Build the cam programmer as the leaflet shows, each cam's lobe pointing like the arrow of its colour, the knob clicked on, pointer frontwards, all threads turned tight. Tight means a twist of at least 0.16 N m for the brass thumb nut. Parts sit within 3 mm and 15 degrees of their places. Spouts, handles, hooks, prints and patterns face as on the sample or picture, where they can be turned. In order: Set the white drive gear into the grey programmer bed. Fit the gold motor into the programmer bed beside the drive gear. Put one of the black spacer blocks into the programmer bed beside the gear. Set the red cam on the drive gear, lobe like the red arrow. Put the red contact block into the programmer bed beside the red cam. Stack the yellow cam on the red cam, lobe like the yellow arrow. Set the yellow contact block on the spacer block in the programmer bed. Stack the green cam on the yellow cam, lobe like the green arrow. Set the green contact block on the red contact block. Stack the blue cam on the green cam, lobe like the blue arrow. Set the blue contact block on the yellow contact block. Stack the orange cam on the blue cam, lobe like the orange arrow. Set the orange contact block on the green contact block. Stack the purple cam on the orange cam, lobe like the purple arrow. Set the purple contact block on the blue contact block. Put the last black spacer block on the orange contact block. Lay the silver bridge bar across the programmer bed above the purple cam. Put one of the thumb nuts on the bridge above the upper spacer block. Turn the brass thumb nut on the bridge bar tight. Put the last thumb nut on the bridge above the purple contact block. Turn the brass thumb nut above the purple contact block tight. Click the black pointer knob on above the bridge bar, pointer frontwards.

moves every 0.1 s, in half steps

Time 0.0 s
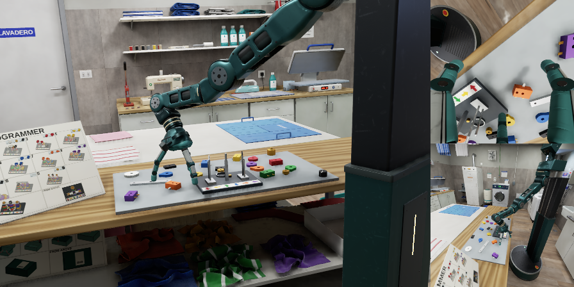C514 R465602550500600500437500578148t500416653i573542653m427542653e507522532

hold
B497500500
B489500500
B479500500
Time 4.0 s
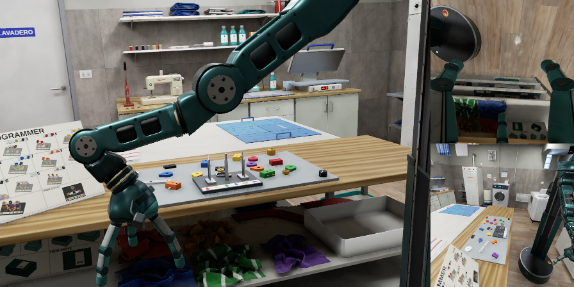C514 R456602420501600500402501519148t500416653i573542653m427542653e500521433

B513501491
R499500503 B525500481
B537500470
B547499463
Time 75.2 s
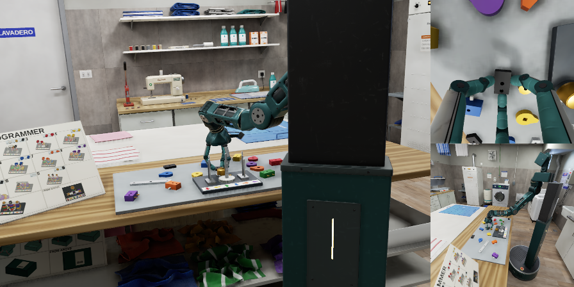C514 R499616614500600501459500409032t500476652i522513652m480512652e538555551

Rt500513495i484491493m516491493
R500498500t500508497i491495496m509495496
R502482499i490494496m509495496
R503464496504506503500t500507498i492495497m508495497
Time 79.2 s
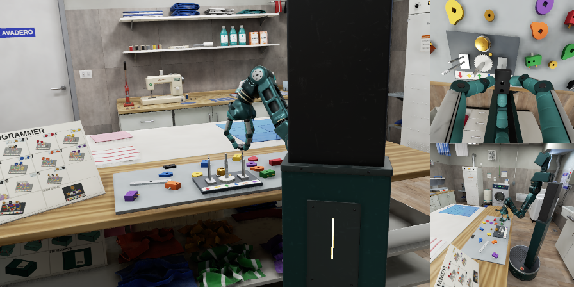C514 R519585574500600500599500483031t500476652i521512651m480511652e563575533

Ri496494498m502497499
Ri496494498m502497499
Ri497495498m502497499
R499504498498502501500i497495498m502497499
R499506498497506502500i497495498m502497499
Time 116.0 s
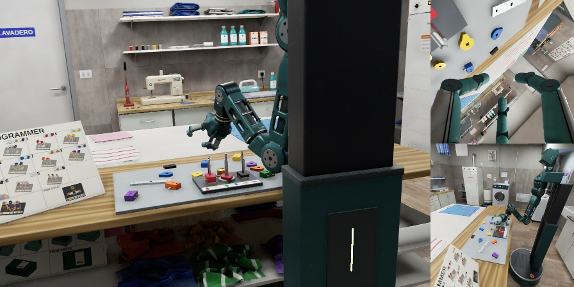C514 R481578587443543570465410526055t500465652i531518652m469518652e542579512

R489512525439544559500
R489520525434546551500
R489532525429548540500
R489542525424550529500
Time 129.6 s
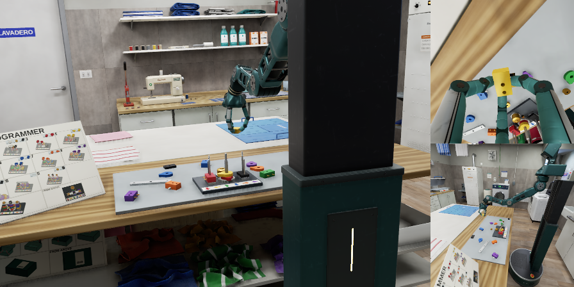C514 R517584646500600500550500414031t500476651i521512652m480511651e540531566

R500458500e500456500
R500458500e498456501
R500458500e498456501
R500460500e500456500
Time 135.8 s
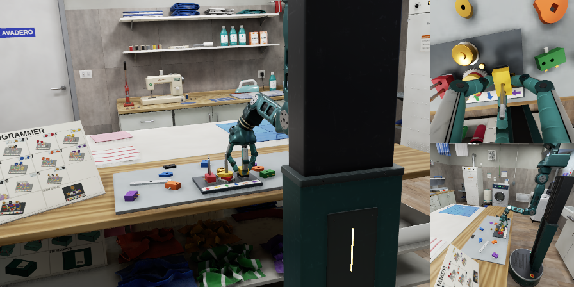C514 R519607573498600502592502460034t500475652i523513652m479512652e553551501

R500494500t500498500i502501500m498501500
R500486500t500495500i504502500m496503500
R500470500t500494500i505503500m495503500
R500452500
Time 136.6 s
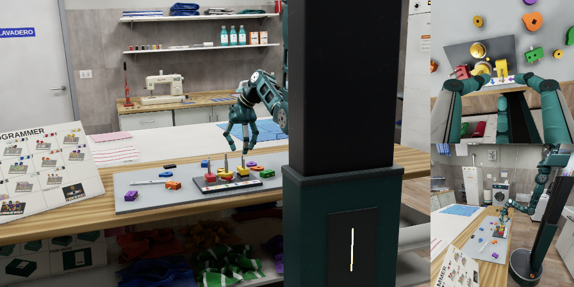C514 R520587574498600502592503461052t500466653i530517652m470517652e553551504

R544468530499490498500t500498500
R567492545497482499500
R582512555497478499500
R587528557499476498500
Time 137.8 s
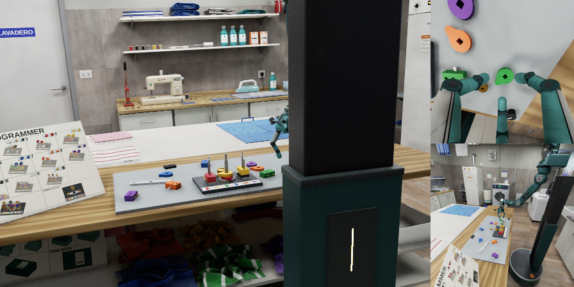C514 R566605605500600500600500509054t500464652i531518653m469518653e566537543

R513516507
hold
R499502498500500500500
hold
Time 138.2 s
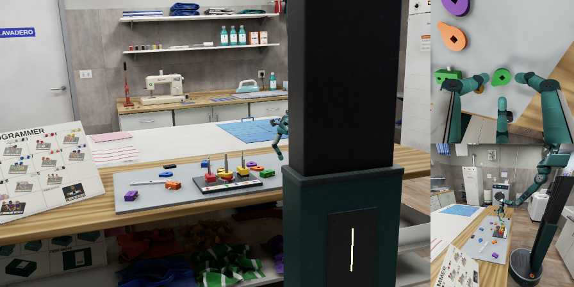C514 R567607605500600500599500511054t500464652i531518653m469518653e567536545

R500500500
hold
R500514500
R501530497500502500500
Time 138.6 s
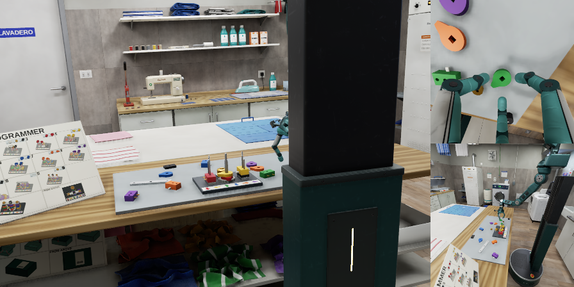C514 R567609605500600500599500511054t500464652i531518653m469518653e568535545

R501536497
R500534500t500502500i498499500m502499500
R501526502t500505500i495497500m505497500
R500516500
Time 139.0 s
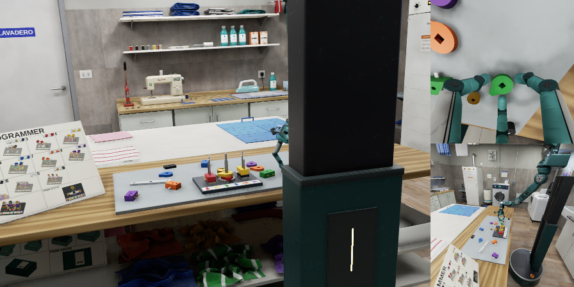C514 R567615605500600500599500510048t500468652i528516653m472516653e568533547

R500508500t500505500i495497500m505497500
R500504500t500505500i496498500m504498500
Rt500506498i492495497m508495497
Rt500514495i482489492m519489492
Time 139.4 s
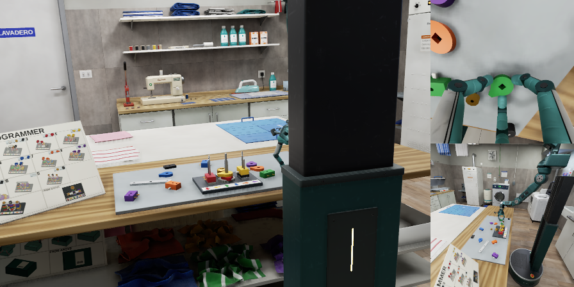C514 R567616605500600500599500510039t500472652i524514652m476514652e569533548

Rt500518493i477487488m524486488
Rt500516494i480488490m521488490
Rt500513495i483490492m518489492
R498486501t500512495i485491493m516490492
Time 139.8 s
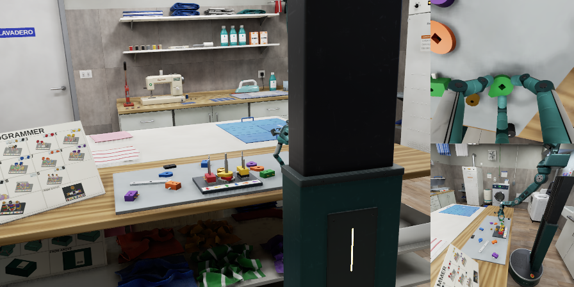C514 R567616605500600500599500510037t500473652i523513652m477514652e569533548

R498468501t500511496i486492494m515491493
R500444500t500510496m514491494
R501428497i487492494
R501432497
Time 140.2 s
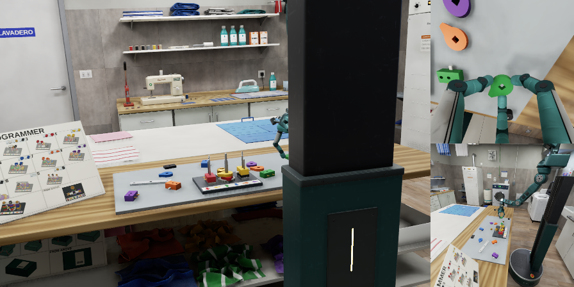C514 R567603605500600500599500510038t500473652i523513652m476514652e567536544

R499450498
R500472500
hold
hold
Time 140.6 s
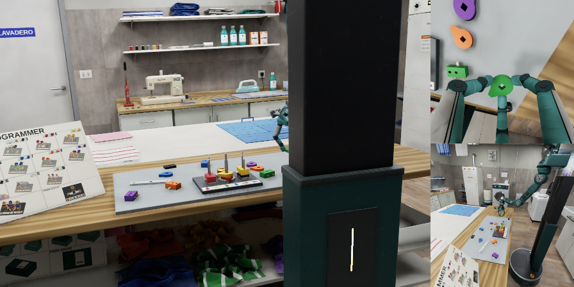C514 R567598605500600500599500510038t500473652i523513652m476514652e567537543

hold
B500500506
B500500519
R498500501 B500500536
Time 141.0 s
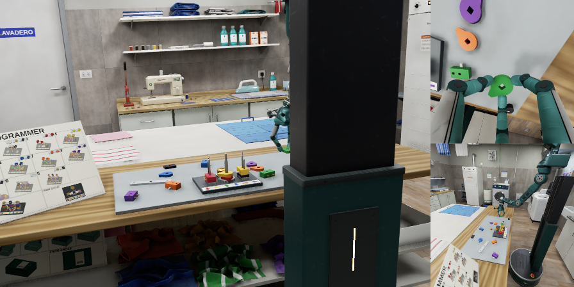C514 R563598605500600500599500514038t500473652i523513652m476514652e566537543

B500500550
R496500500 B500500561
B500500567
R497500499t500511496i487492494m514491494 B500500570
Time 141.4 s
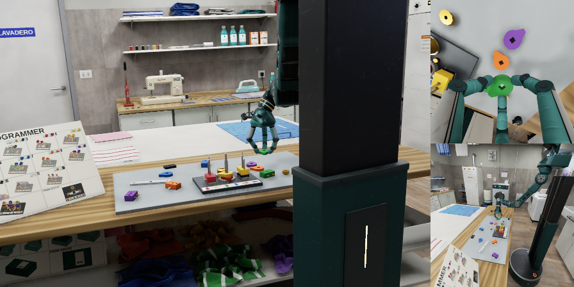C514 R538598604500600500595500532038t500473652i523513652m476514652e554537543

Rm514490494 B500500568
Rm514490494 B500500562
Ri487492495m514490494 B500500552
Ri488492495m513490494 B500500539
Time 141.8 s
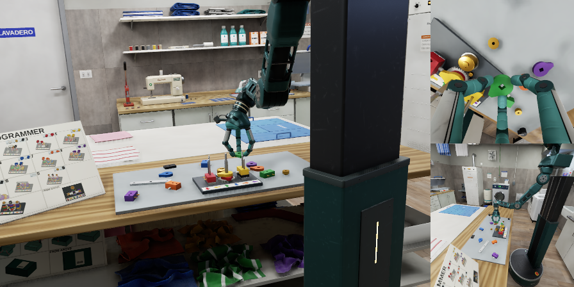C514 R516598598500600500587500549038t500473652i523513652m476514652e541537541

R503498501i488492495m513490494 B500500524
Rt500510496i488492494m513491494 B500500509
R505500502i488492495m513491494
R503500501i488492495m513491494
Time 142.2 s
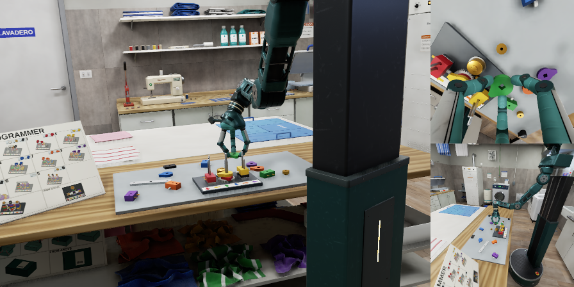C514 R513598597500600500586500551038t500473652i523513652m476514652e539537541

Ri488492495m513490494
Ri488491494m513490494
Ri487491494m513490494
Rt500511496i488491494m513490494
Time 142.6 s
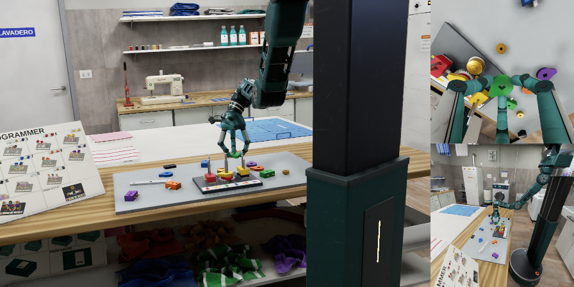C514 R513598597500600500586500551038t500473652i523513652m476514652e539537541

Ri487491495m513490494
Ri487491495m513490494
Ri488491495m513490494
R500498500503498501500i488491494m513490494
R500490496511490503500t500510496i488491494m513490494
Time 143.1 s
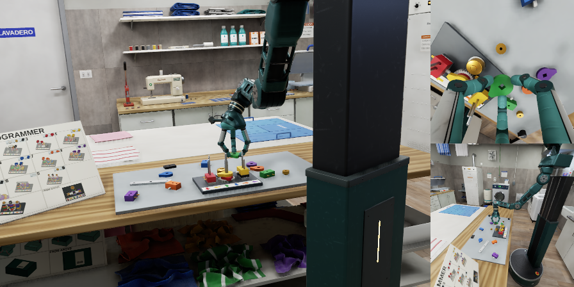C514 R513598597500600501586500551038t500473652i523513652m476514652e539537540

R500478491524480505500i489491494m512490494
R498464485539468508500i489492495m512490495
R497454479555458508500i489492495m512490494
R495450475564448503500i488491494m513489494
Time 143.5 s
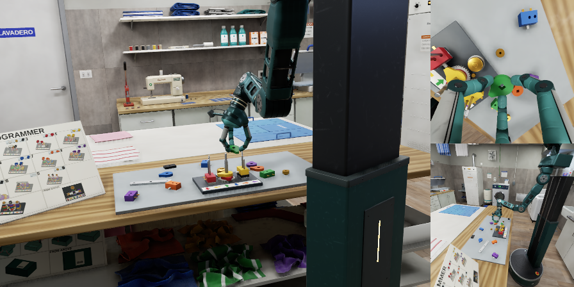C514 R512590595491596528572487568038t500473652i523513652m476514652e541544526

R495452475566440495500t500511496i487491494m513489493
R495462475564434483500i487491494m513489493
R492474474557432470500i487491494m514489493
R491484475546432460500i487490494m513489494
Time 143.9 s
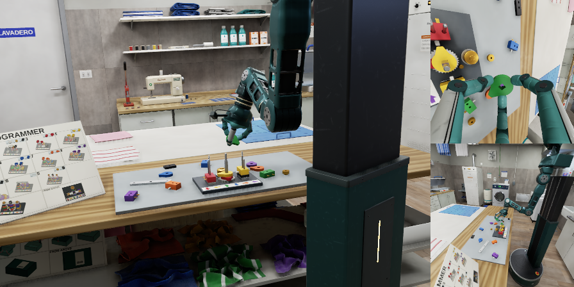C514 R511581590478575562531445578038t500473652i523513652m477514652e543550507

R491490475539432451500i487490494m513489494
R491494475533432445500i487490494m513489494
R490498474529432442500i487490494m513489494
R491500475521434440500i487490494m513489493
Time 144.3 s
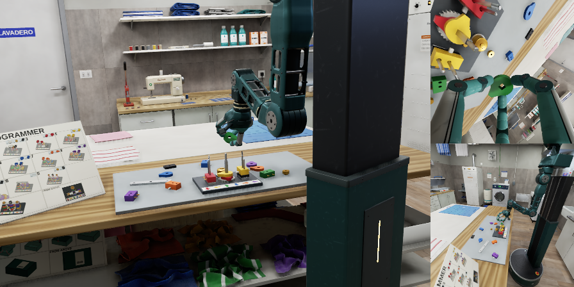C514 R509580585471568568466427559038t500473652i523513652m476514652e544551499

R492500474515434437500i488490494m513489493
R492502477509432438500i488490494m513489494
R490504478504430438500i487490494m513489494
R491502480496430440500i487490494m513488494
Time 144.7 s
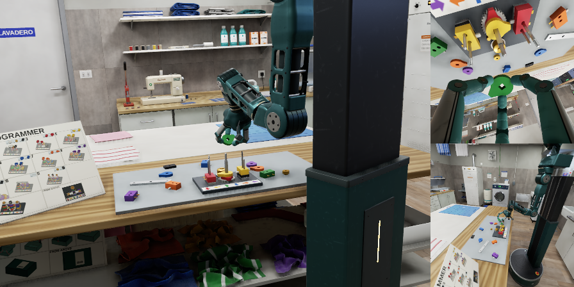C514 R507580579472576558415452521038t500473652i523513652m476514652e544551498

R491502480487430441500i487490494m513488494
R491502480478428444500i487490494m513488493
R490504483469430449500i488490494m513488493
R492506486464436456500i488490494m513488493
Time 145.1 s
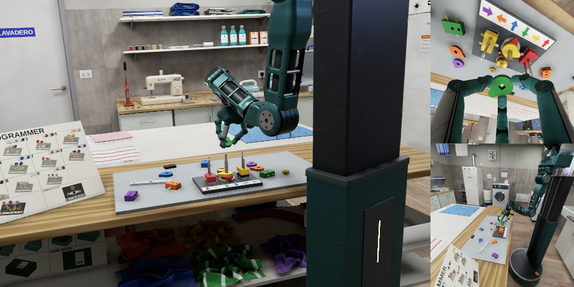C514 R505581574483593532404491474038t500473652i523513652m476514652e538550504

R491506489464444465500i488490494m513488494
R495508491470458475500i488490494m513488494
R497510495477472483500i488490494m513488493
R499510498482486489500i488490494m513488493
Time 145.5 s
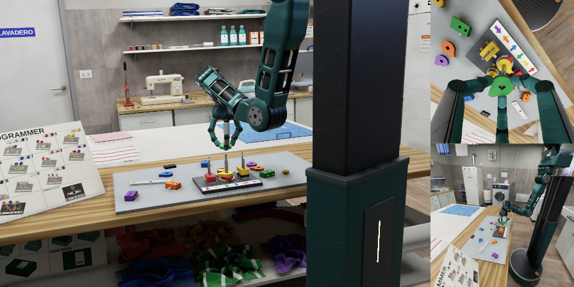C514 R504583572497600506417500444038t500473652i523513652m476514652e532548511

R499508498487496493500i488490494m513488493
R500506500i488490494m513488493
R500508500i488490494m513488493
Ri488490494m513488493
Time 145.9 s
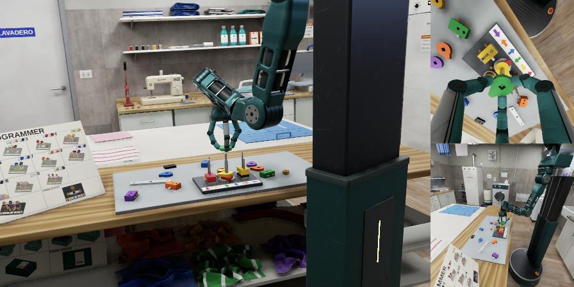C514 R504585571500600500418500443038t500473652i523513652m477514652e531547513

Rt500512495i488490494m513488493
Ri488490494m513488493
Ri488490494m513488493
Ri487489494m513487493
R500506500499500498500i487489494m514487493
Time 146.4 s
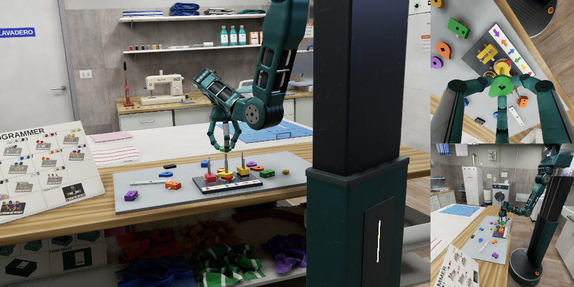C514 R504585571499600500418500443037t500473652i523513652m477514652e531547513

R499510498i487489493m514487492
R497514499i487489493m514487493
R500518500502500499500i487489493m514487493
R500520500t500513495i487489494m514487493
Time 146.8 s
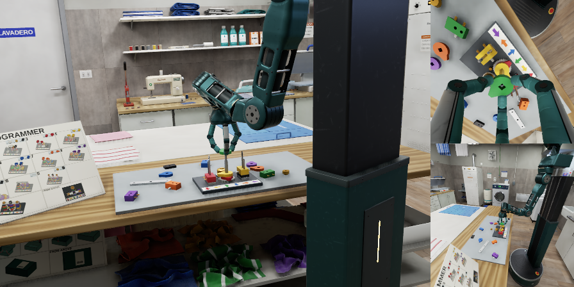C514 R504588571501600500418501443037t500473652i523513652m477514652e531548512

R500522500i487489494m514487493
R500522500i487489494m514487493
R500524500i487489493m514487493
R500526500i487489494m514487493
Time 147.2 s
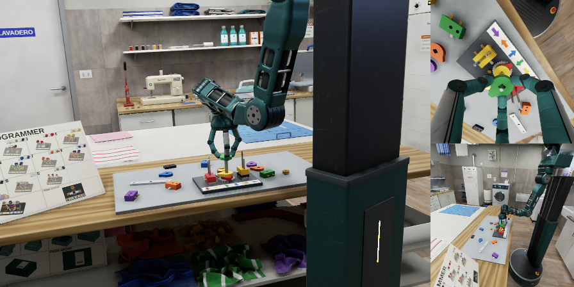C514 R504594571501600500418501443037t500473652i523513652m477514652e532548511

R500532500i487489494m514487493
R500542500i487489494m513487493
R500548500i487489494m513487493
R500538500i487489494m513487493
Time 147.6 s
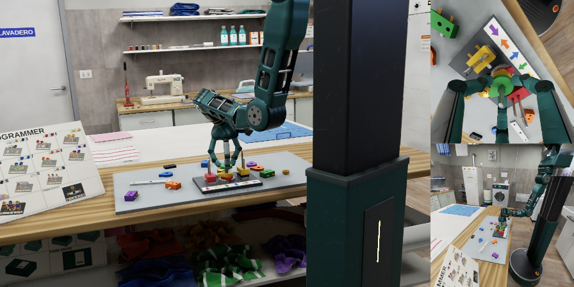C514 R504602571501600500418501443037t500473652i523513652m477514652e532548511

R500524500i488489494m513487493
Ri488489494m513487493
Ri488489494m513487493
Ri488489494m513487493
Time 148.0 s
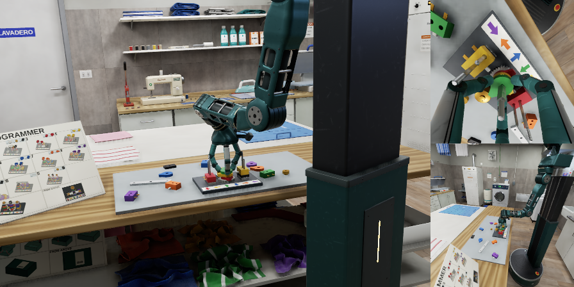C514 R504606571501600500418501443037t500473652i523513652m477514652e532548511

R500500500i488489494m513487493
Rt500509497i491492496m509491496
R500502500t500503499i497498499m503497499
Rt500499500i501500500m499500500
R500500500t500499500i501501500m499501500
R500498500t500498500i502501500m499501500
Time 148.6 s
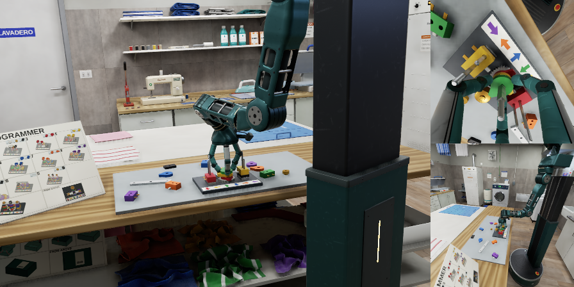C514 R504606571501600500418501443041t500471652i525514652m475515652e532548511

R500490500t500498500i502501500m498501500
R500480500t500494500i505503500m495503500
R500464500t500495500i505503500
R500446500
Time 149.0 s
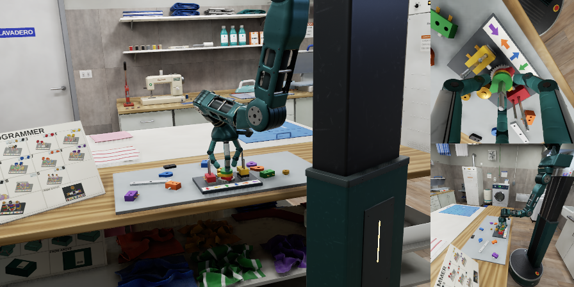C514 R504601571501600501418501443051t500466652i529517652m471517652e532548511

R500434500
R502432499501502502500i499500500m501500500
R503440501511506508500t500504499i494497498m506497498
R507454501524516514500t500502500i499499500m501499500
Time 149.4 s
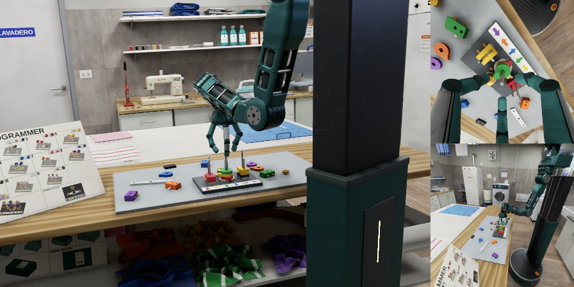C514 R504587571498600504417501445051t500466652i529517652m471517652e532548511

R514470501533534523500t500504499i494497498m506497498
R522480502538552531500t500499501i502501501m498501501
R525486504536564539500
R527492508533570546500
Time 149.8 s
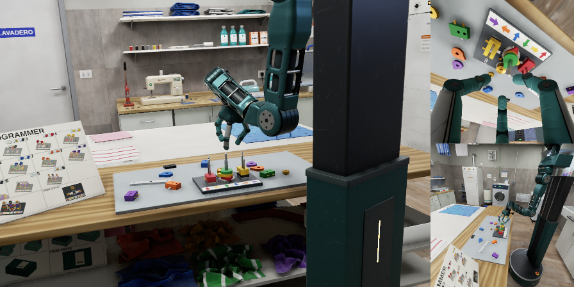C514 R508581573483592534403491477048t500467652i528516652m472516652e540550502

R528494509528572551500
R529494511521572554500
R530494513514572557500
R532494512506572559500
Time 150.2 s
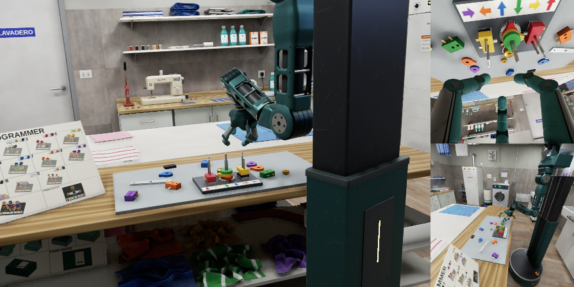C514 R514580576475576561416452525050t500467653i529517652m471517652e547551493

R532494512499572560500
R532496512493572561500
R531496515490570560500
R531496515489568561500
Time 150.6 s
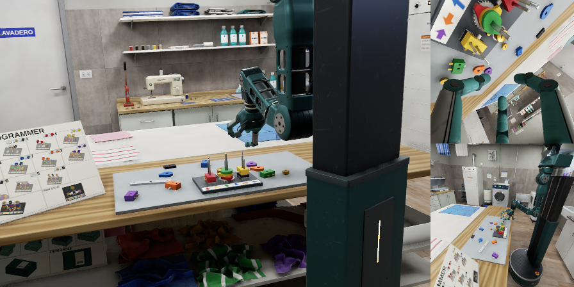C514 R521578579479567571470426561050t500467653i529517652m471517652e548551490

R531500515483568560500
R531504515476568559500
R529508516471568555500
R529510516467570551500
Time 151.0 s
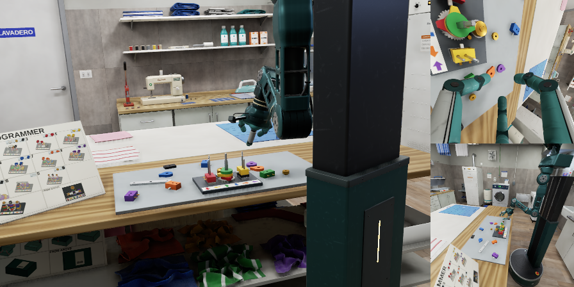C514 R528579582486571569537439571050t500467653i529517652m471517652e547551493

R530512517462572547500
R528516517456572541500
R527524515452572534500
R528534517449572528500
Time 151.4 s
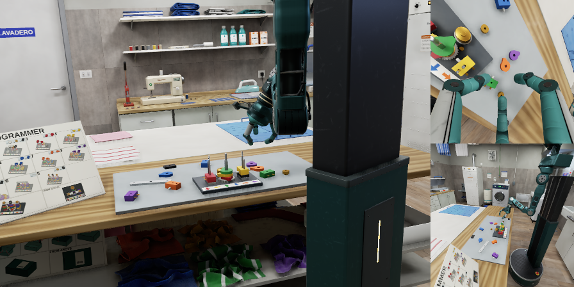C514 R535583585494588548585479549050t500467653i529517652m471517652e548550504

R526550518447574520500
R525566516446572514500
R524576514455568509500
R520574512466562505500
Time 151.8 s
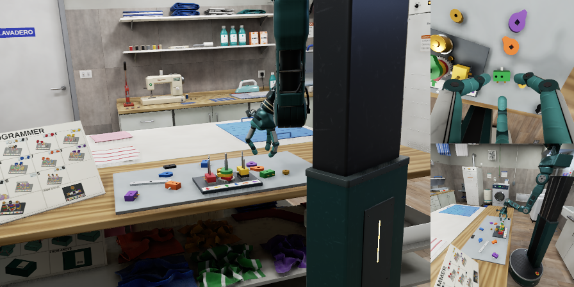C514 R541597588499599512600501500050t500467653i529517652m471517652e550548516

R515560506478544501500
R508540502487524501500
R503520501
R500504500500502500500
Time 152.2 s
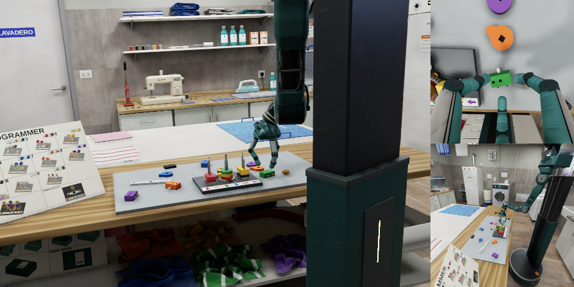C514 R543607588500600499598500478050t500467653i529517652m471517652e551547519

R500500500
hold
R500502500
R500516500
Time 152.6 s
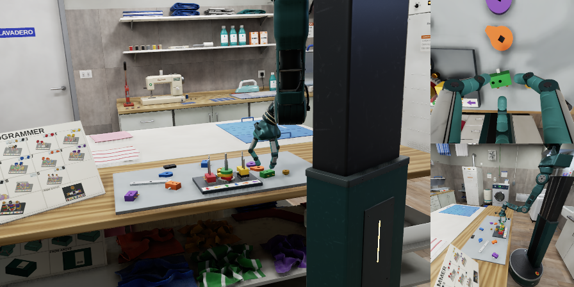C514 R543607589500600500598500478050t500467653i529517652m471517652e550547519

R501528502
R501530502
R500526500t500504500i497498500m503498500
R500518500t500505500i496498500m504497500
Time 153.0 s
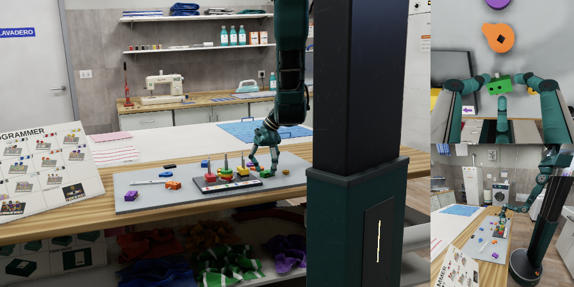C514 R543613589500600500598500478049t500467653i528516652m472516652e551547520

R500512500t500505500i496498500
R500506500t500505500i496498500m504497500
Rt500504500i496498500m504498500
R500502500t500508497i490494496m510494496
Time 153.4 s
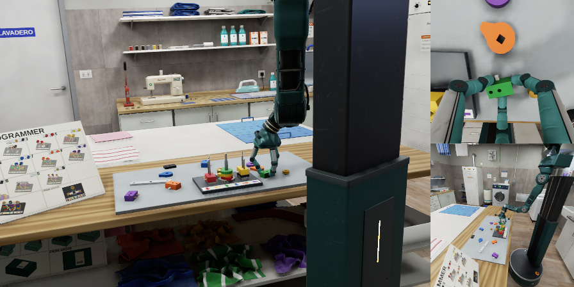C514 R543615589500600500598500478037t500474653i524514652m476514653e551547520

Rt500515494i481489491m519489491
Rt500515494m519489491
Rt500512495i486492493m517490491
R499496498t500509496i488493495m515491493
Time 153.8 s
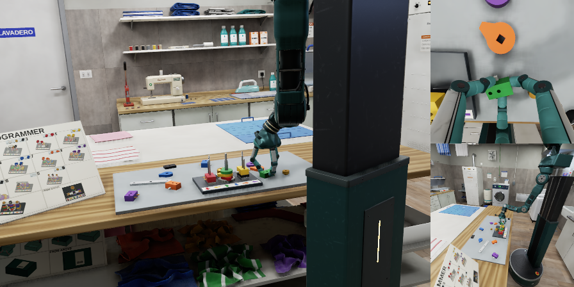C514 R543615589500600500598500478031t500477651i520512651m478513652e551547520

R499480498502500499500t500508497i490494496m513492494
R499458498506496499500m512493495
R493432495513480499500t500507497i491495496
R482414489522462499500m511493495
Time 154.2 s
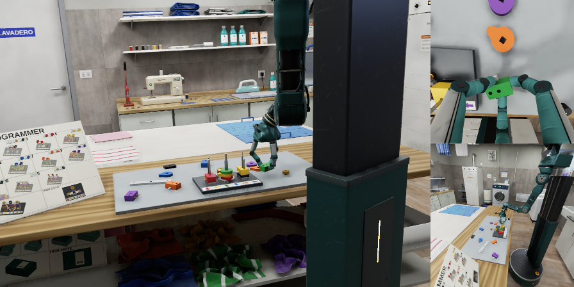C514 R542606588500600505599501484031t500477651i520512651m478513652e550548517

R475408484534440495500i492496496
R469412481540426489500t500506498i492496497m511493496
R466428480547422485500i492496497m511493495
R466446480551422480500
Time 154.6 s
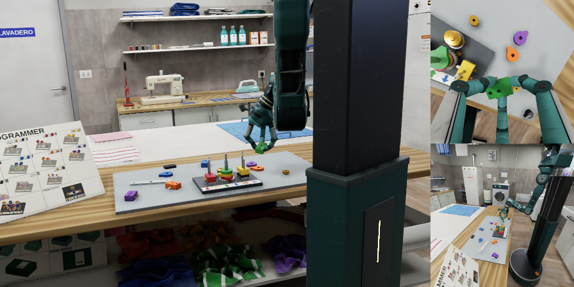C514 R536588586497594535594491533032t500476652i520512651m478513652e548550508

R466458480554422474500
R466468480554426470500
R464476481548426464500i492496497m510493495
R462484482540426457500i493497497m510493495
